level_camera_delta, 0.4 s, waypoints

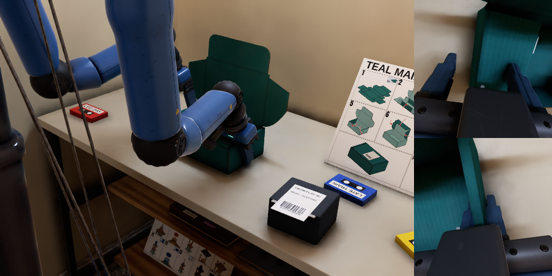R 115 658 1167, 27 91 31, 75 0 -66, 13. L -61 584 1321, 24 97 7, 73 -13 -68, 76. Base. Camera 680, 1 46 89, 100 -2 0

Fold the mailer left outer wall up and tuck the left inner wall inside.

R500504501501500499493 L504521497512499495460 B500500500
